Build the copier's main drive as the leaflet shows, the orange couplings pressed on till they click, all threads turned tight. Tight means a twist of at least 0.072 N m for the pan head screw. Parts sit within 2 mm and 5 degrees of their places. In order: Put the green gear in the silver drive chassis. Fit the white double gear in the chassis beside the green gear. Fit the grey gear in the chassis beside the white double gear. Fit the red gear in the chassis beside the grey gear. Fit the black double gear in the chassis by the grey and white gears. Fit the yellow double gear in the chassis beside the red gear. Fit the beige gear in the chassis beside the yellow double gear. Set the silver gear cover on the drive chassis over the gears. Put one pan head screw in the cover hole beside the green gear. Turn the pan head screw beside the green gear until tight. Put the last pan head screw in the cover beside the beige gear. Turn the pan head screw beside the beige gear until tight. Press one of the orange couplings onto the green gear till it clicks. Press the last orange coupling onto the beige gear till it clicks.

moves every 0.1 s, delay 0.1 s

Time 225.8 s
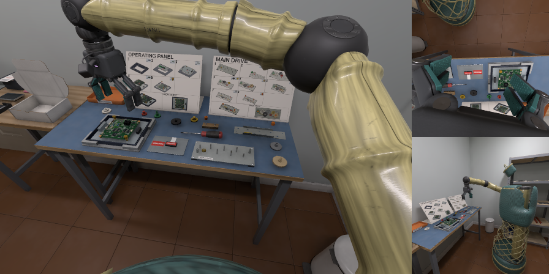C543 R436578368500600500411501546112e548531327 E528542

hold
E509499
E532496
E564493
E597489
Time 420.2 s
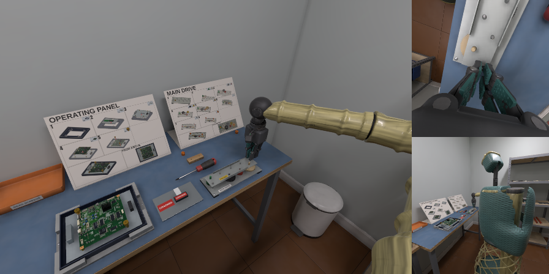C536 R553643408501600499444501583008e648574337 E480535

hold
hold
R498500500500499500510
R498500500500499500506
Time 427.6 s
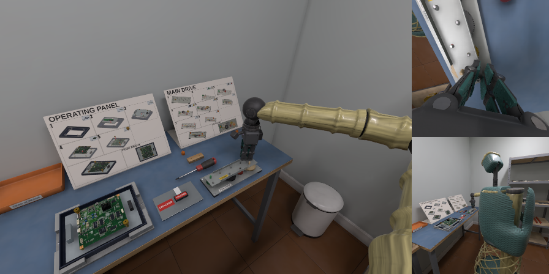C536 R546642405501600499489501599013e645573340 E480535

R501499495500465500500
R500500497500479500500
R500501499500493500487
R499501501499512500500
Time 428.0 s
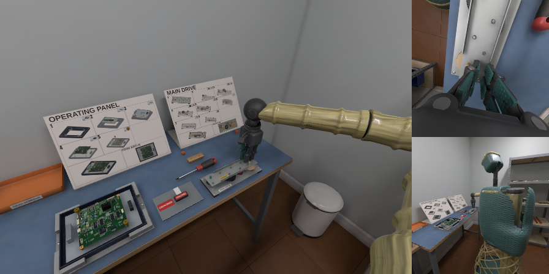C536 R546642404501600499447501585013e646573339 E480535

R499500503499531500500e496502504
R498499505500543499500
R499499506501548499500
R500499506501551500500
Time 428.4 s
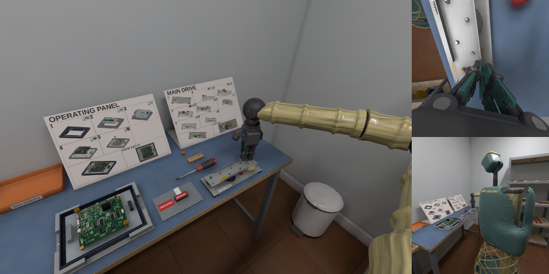C536 R546643405501600498494502600008e645573340 E480535

R502499506501552500500e500500500
R503499506501551500500e500502500
R503499505500551499500e499501501
R504499504500551499500
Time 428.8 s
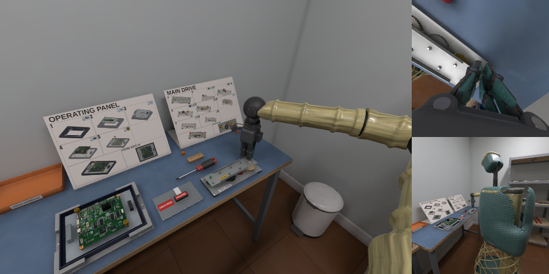C536 R547643408501600498567501575008e645572340 E480535

R505499503501551499500
R506499502501551499500
R506499500501551499500e503502497
R506499499500552499500e503503497
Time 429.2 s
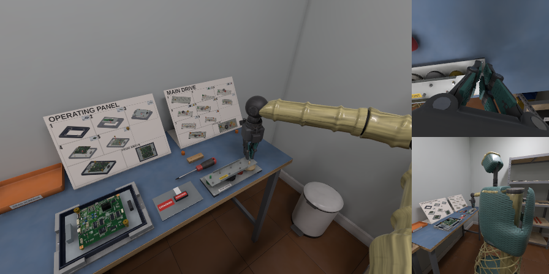C536 R550642409501600499600499506008e645572340 E480535

R505499498500552500500e505501495
R505499497500551499500e505500495
R504499497500546499500
R502499497500538499500
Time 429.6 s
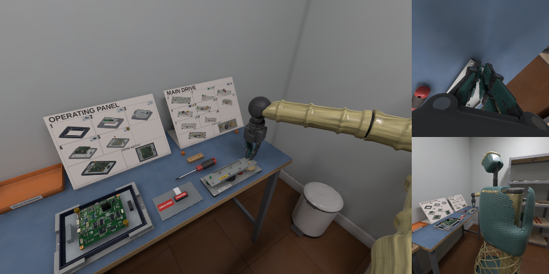C536 R552643408501600499575499434008e647573337 E480535

R501499498500524500500
R500499499500510500500
hold
hold
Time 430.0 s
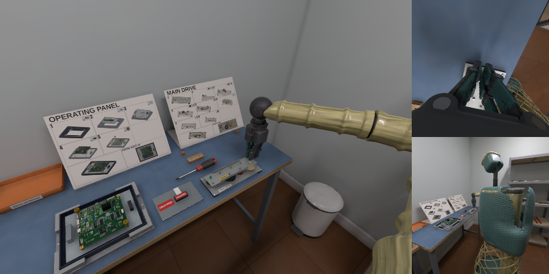C536 R553643408501600499552498414008e648573336 E480535

R498498502500483500510
R497498503500465500505
R495498503500455500500
R494500503500450500500e497502504
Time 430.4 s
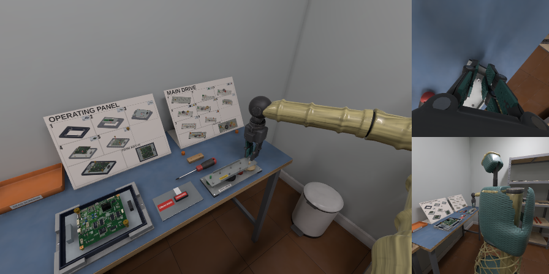C536 R552642408501600498578498437015e648572337 E480535

R493500502500449500500e497503504
R493500501500449500500e498501503
R493499499500449501500e497499503
R492499498500448501500e497500503
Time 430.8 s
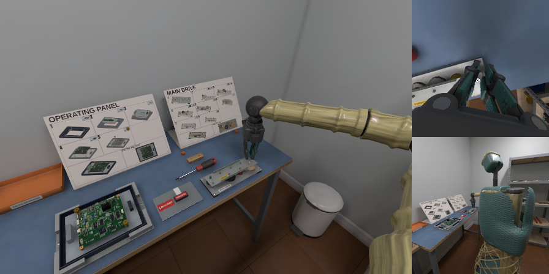C536 R549643409501600499599499510013e646573339 E480535

R493499497500448500500e497500503
R494500496500449500500e498500502
R495500495500449500500e499501501
R496500494500448500500e500501500
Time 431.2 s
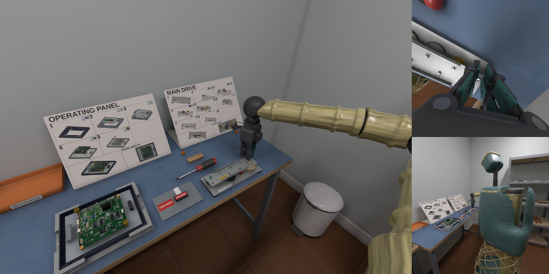C536 R547642408501600499563500578013e645572340 E480535

R497499493500448501500e502501498
R499499493500449501500e503502497
R500499493500450500500
R500500494500456500500
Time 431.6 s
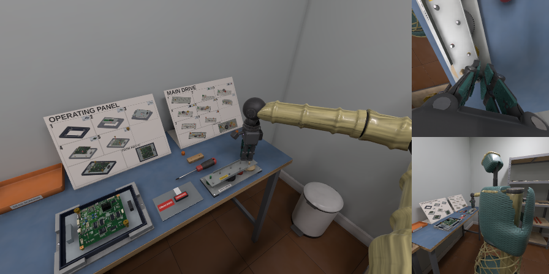C536 R546642405501600499489501599013e645573340 E480535

R500500496500464500500
R501500497500478500500
R500500499500494500487
R500500501500513500500
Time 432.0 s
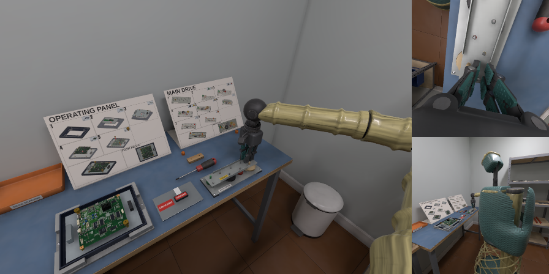C536 R547643404501600499447501585013e646573339 E480535

R498499504500530500500
R499499505500542499500e496500504
R499499506500549499500e498503503
R501499507500552500500e498500502
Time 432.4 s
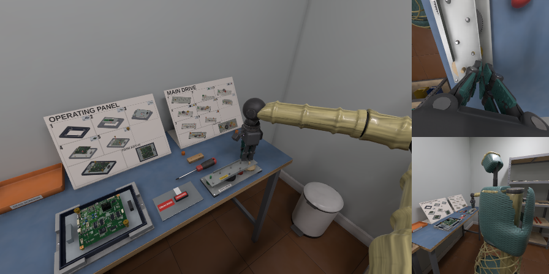C536 R546643405501600499493501600008e646573339 E480535

R502499506501552500500e500498500
R503499506501552499500e500499500
R504499505500552499500e500499500
R505499504500551499500e501500499
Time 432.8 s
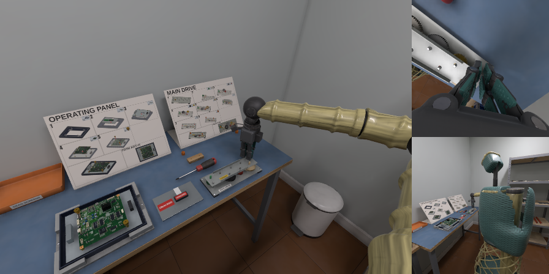C536 R547643408501600498567501574008e645573340 E480535

R505499503501551499500
R505499502501551499500
R506499500500551499500
R506499499500551499500
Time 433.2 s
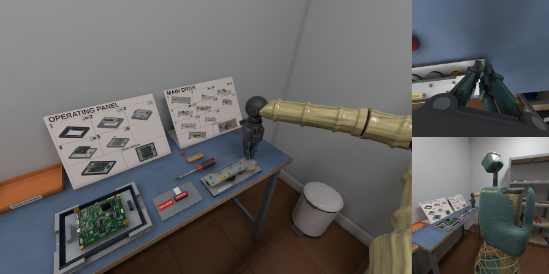C536 R549643409501600499600500506008e645572339 E480535

R505499498500551499500e503502497
R505499497500551499500e503503497
R504499496500546500500e505501495
R502499496500538500500e504500496
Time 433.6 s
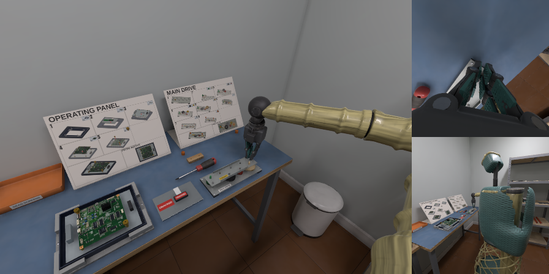C536 R552643408501600499575499434008e647573338 E480535

R501499497500525499500e502500498
hold
R499499500500502500500
hold
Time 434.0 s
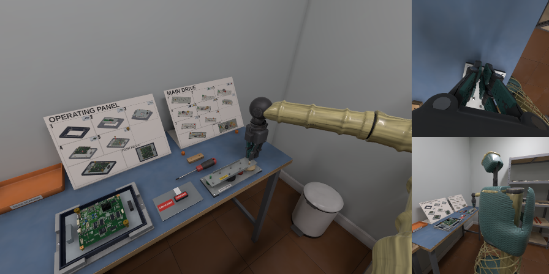C536 R553643408501600499552499415008e648573336 E480535

R499499500500500500510
R499498501500489500505
R497498502500473500500
R496499503500460500500
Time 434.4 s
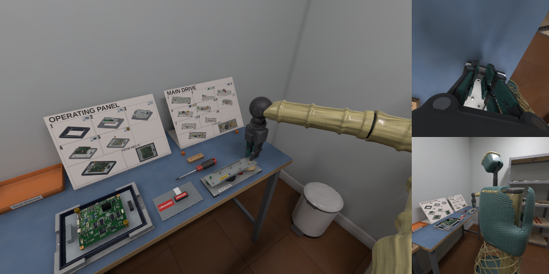C536 R553642408501600499562498422013e648573337 E480535

R495500503500453500500
R494499502500450500500e495501505
R493499501500448500500e497503504
R493500500500448501500
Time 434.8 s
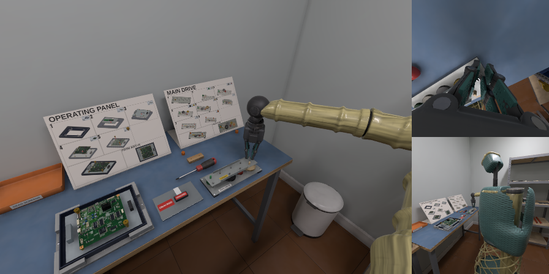C536 R551642409501600499598498483013e646572338 E480536

R493500499500449501500
R492499498500449500500
R493499496500448500500
R494500495500448500500e499502501
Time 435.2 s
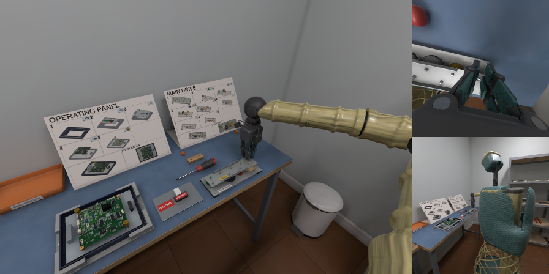C536 R547643409501600499581500558013e645573340 E480535

R496500494500449500500e500503500
R497499494500449500500e501502499
R498499494500449500500e501501499
R499500493500449500500e502502498
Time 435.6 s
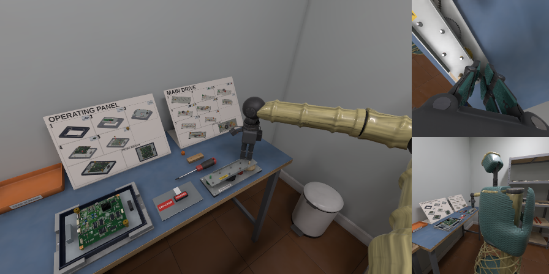C536 R546642406501600499516501599013e645573340 E480535

R501500493500452500500
R501499495500460500500
R500499497499473500500
R500500498499488500500
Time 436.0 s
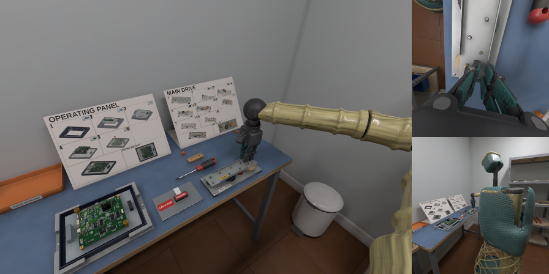C536 R546642404501600499452501588013e646573339 E480535

R499501500500505500487
R499500502500523500500
R499500504500538500500
R499499506500547499500e499501502
